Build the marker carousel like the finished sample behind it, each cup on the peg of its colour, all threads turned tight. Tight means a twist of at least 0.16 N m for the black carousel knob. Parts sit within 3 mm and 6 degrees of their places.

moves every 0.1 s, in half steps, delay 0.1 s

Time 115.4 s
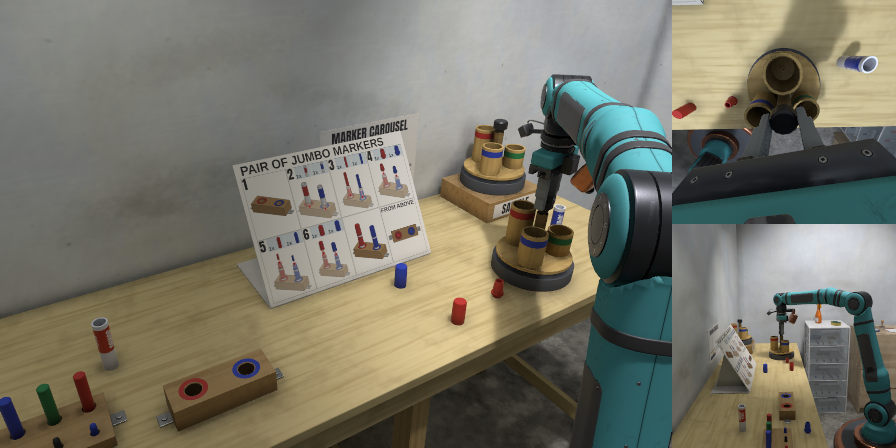C529 R609630502500600500580500560034

R499498497502602501500
hold
R498498498500524500500
hold
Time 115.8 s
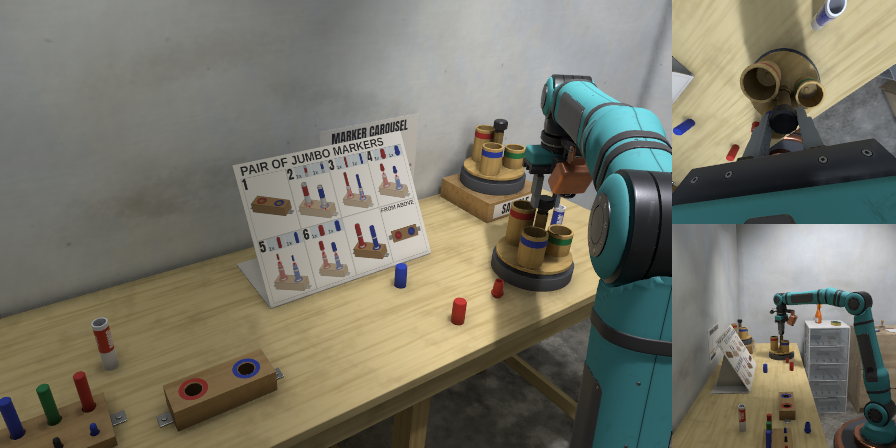C529 R609630502500600500600500503034

hold
hold
hold
R498498498502500500511
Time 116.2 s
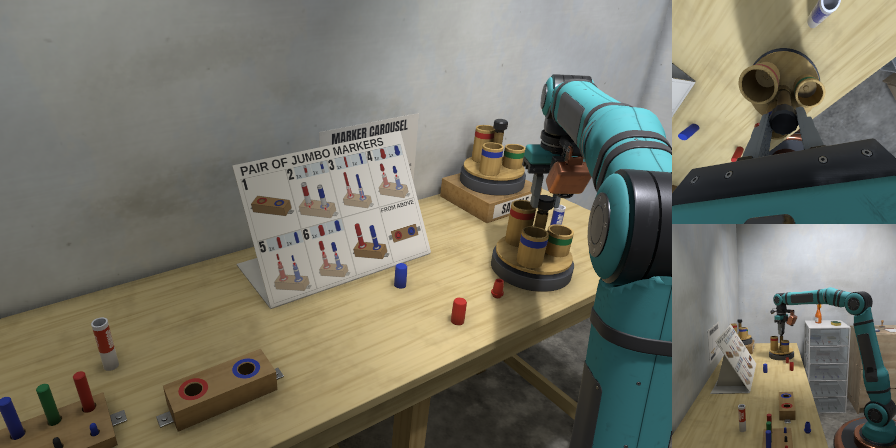C529 R609630502500600500600500499034

hold
hold
hold
R500496498500474500500
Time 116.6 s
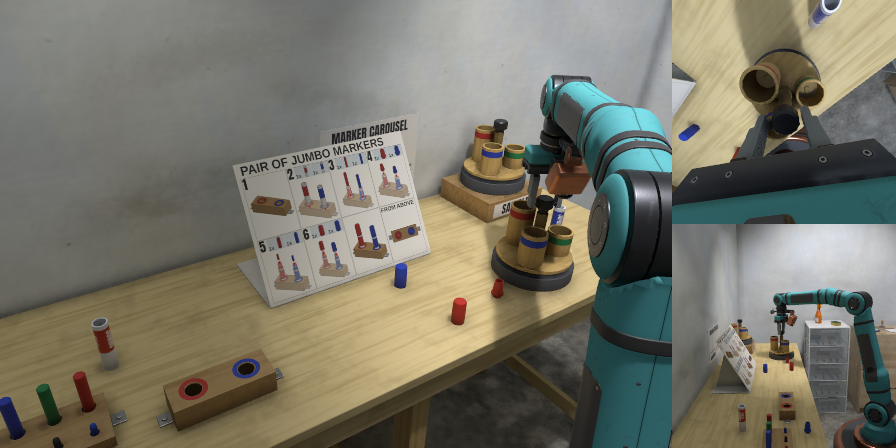C529 R608630502500600500600500499045

R500496498500430500500
R500496498500386500500
R500496496500360500500
R499496496500350500500
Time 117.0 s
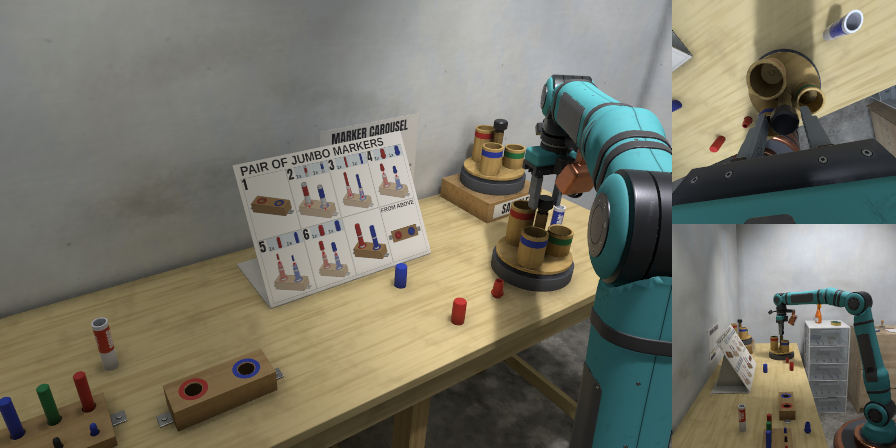C529 R609630502500600500593500535045

R499498497501348498500
R500498497501348498500
R500498497502346499500
R500496496500346500500
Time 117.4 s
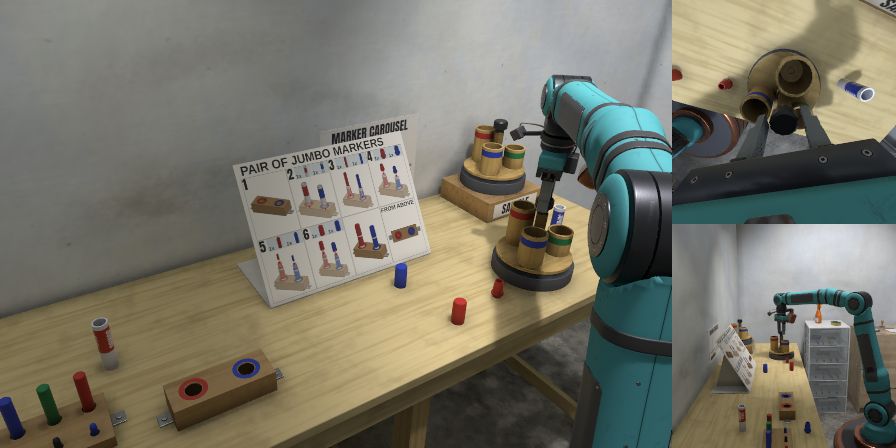C529 R609630502500600500538500592045

R499496496500346500500
R500496498500346500500
R498496498500348498500
R499496497501346498500
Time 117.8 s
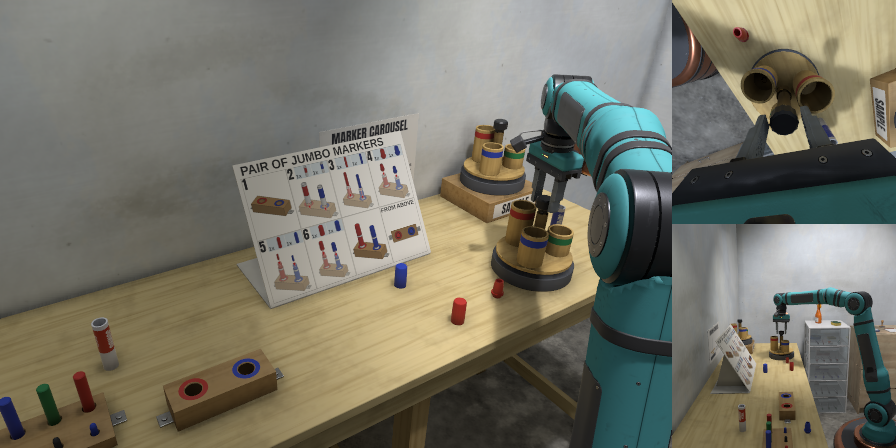C529 R609630502500600500457500590045

R499498497500346500500
R500498497500346500500
R500498497500348500500
R499496498500348500500
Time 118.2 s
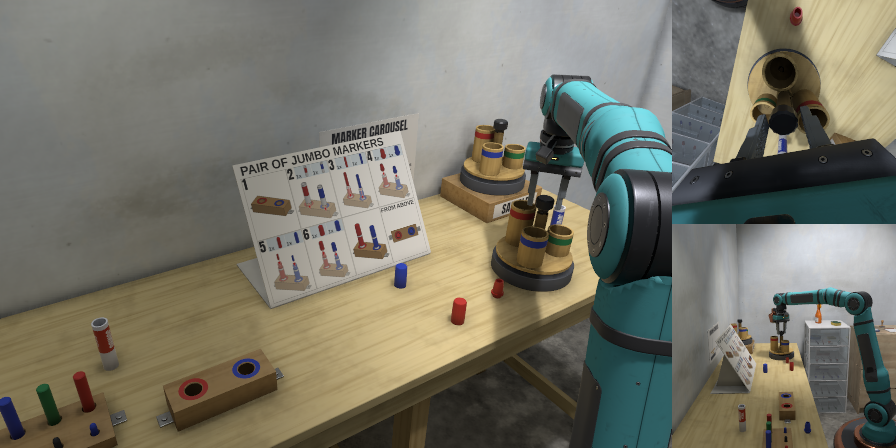C529 R609630502500600500404500529045

R499496496500346500500
R500496498500346500500
R500498498500346500500
R499496497500346500500
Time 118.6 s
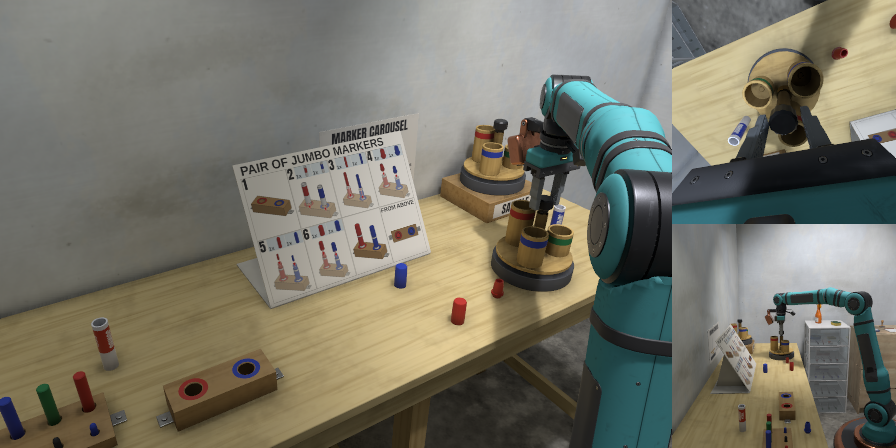C529 R609630502501600500414501449045

R500496497500346500500
R500496497500346500500
R501498497500348500500
R499498498498372501500
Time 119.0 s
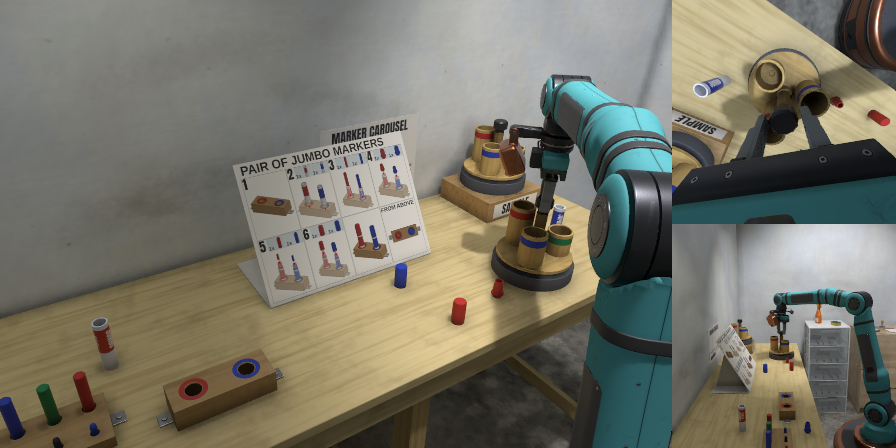C529 R609630502500600500479501402045

R500498498498416500500
R498496498
R498496498500486500500
R499496496
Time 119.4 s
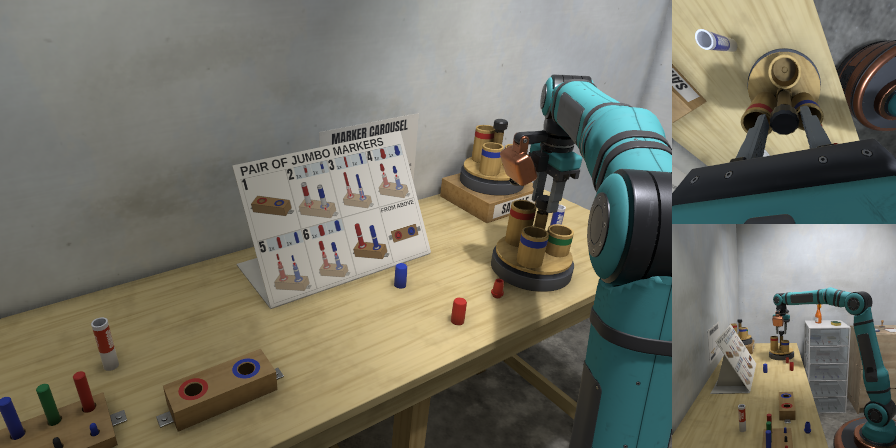C529 R609630502500600500525500403045

hold
hold
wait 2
R499498498500500500460
R499498498500500500460
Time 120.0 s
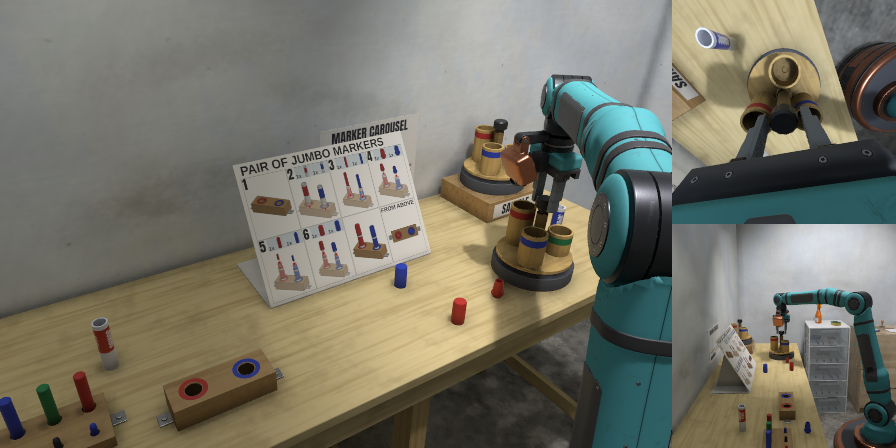C529 R609630502500600500526500403045

R499498498500500500460
R499498498500500500490
R499498498500526500490
R499498498500570500490
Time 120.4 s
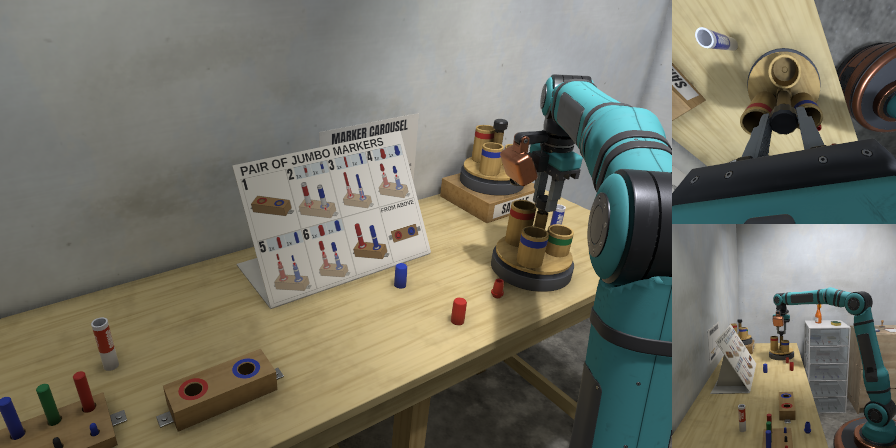C529 R609630502500600500526500403035

R500498498500612500500
R500498498502640500500
R500498498502648500500
R499498496502652500500
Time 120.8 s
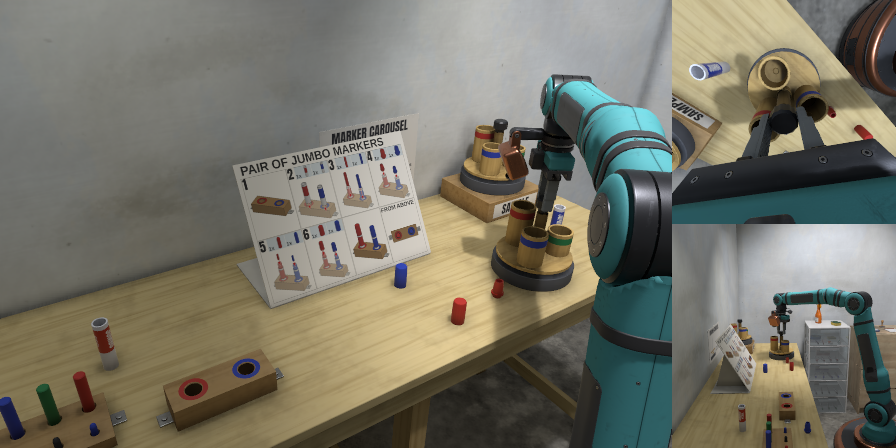C529 R609630502500600500480500402035

R498498496500654500500
R499498496500654500500
R500498497500654500500
R499498497500654500500
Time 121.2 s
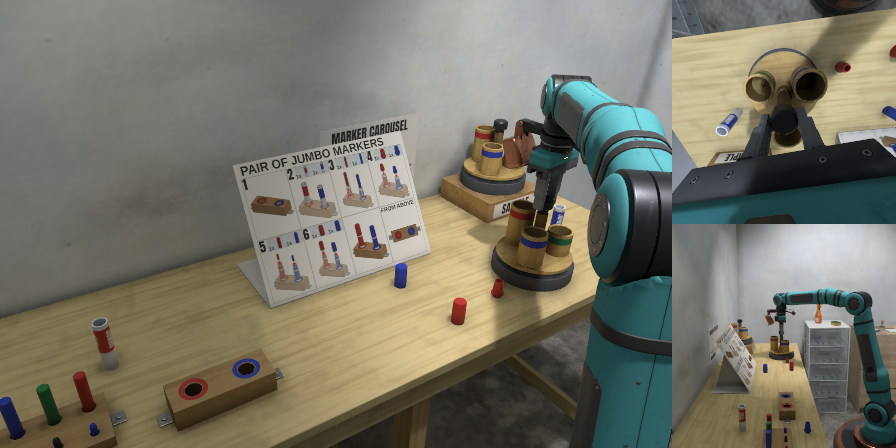C529 R609630502500600500415500448035

R499498496500654500500
R499498496500654500500
R498498496500654500500
R499498496500654500500
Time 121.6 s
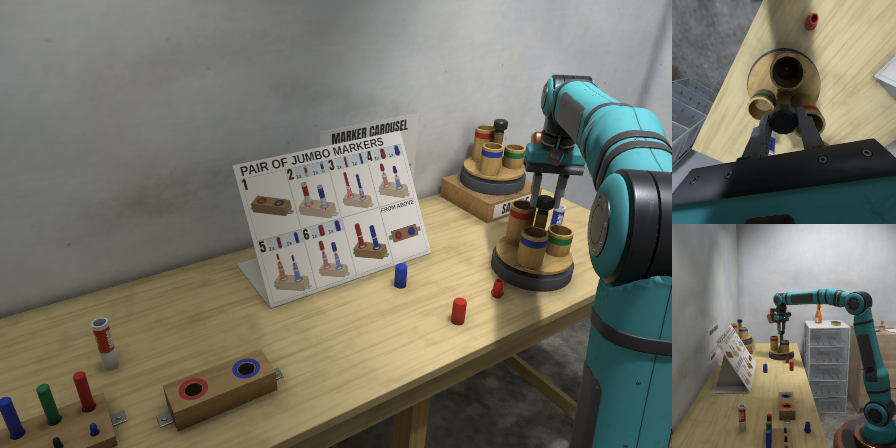C529 R609630502500600500404500528035

R498498496500654500500
R497498497500654500500
R498498496500654500500
R497498496500654500500
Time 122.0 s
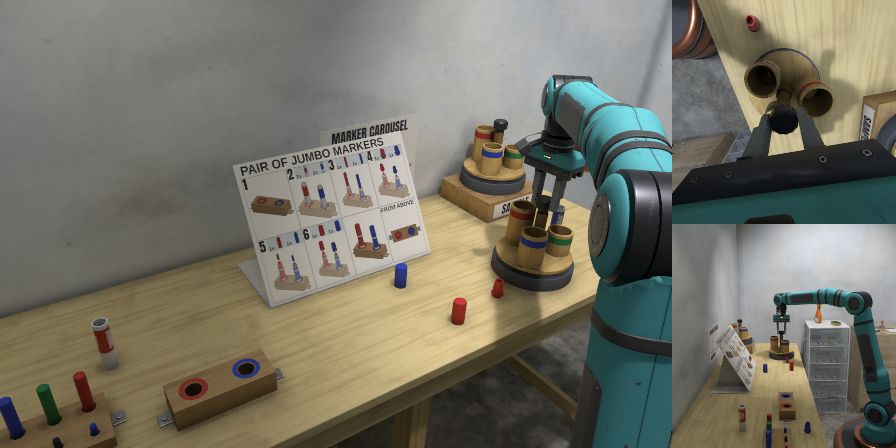C529 R609630502500600500456500590035

R499498498500654500500
R498498498500654500500
R498498498500652500500
R497498497500652500500
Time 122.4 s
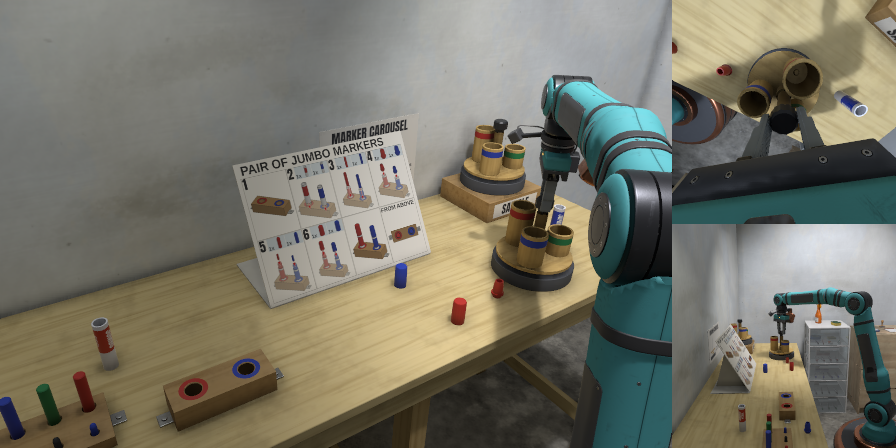C529 R609631502500600500537500593035

R498498497500654500500
R497498497500654500500
R498498499500630500500
R499498497500584500500
